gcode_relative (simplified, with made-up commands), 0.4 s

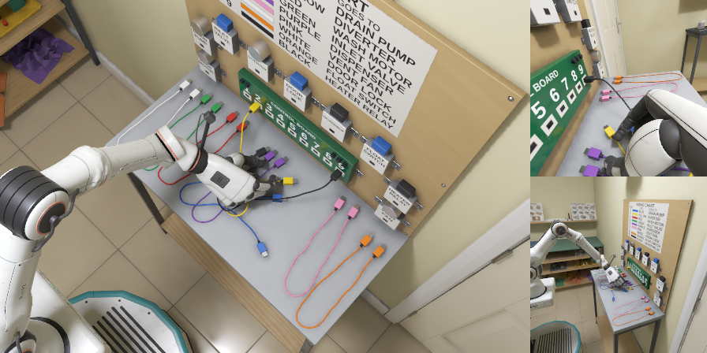R 758 -57 41, 68 -9 -73, -16 -99 -3, 15, tips 21 40 177, 22 93 178, 9 61 105, -15 57 94, -31 56 85. Base. Camera 362 -459 1368, 27 27 -92, 69 -72 -1

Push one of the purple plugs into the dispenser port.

G91 G1 X13.8 Y-0.4 Z-16.5 A0.5 B3.2 C-1.7 S14.6
